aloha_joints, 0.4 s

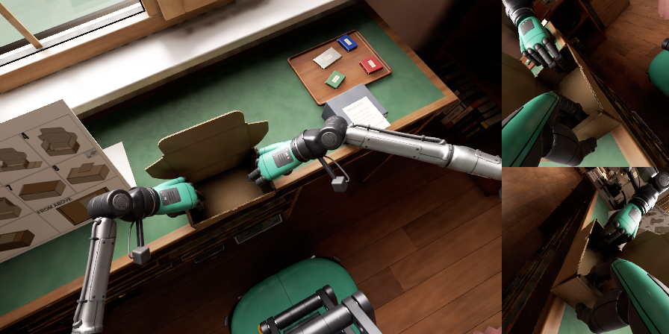R joints 39 42 -61 90 87 -43 -66, 458 -72 808, 20 13 -97, 7 99 15, 16, tips 16 39 122, 24 70 125, 6 70 125, -10 41 60, -22 41 54. L joints 34 32 -40 78 75 -73 -76, 474 140 806, 8 3 -100, 7 100 4, 5, tips 16 -37 124, 23 -56 124, 6 -56 123, -10 -44 55, -22 -42 51. Torso joints 326. Base. Camera 256 43 1476, 34 -12 -93, -45 -89 -5
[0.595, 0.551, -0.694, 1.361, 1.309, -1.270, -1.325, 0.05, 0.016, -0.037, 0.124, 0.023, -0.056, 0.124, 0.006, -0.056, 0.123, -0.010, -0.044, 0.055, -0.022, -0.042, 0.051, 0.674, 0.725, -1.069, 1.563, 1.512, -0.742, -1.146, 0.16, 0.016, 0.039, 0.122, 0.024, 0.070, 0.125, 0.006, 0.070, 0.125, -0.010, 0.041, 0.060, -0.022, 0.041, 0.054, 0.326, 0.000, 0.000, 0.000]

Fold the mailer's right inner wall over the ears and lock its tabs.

[0.598, 0.536, -0.697, 1.316, 1.315, -1.270, -1.344, 0.00, 0.017, -0.055, 0.118, 0.022, -0.052, 0.122, 0.006, -0.052, 0.122, -0.010, -0.043, 0.056, -0.022, -0.041, 0.051, 0.645, 0.743, -1.047, 1.580, 1.543, -0.707, -1.215, 0.00, 0.018, 0.058, 0.114, 0.022, 0.056, 0.122, 0.006, 0.059, 0.121, -0.010, 0.042, 0.059, -0.021, 0.041, 0.053, 0.326, 0.000, 0.000, 0.000]
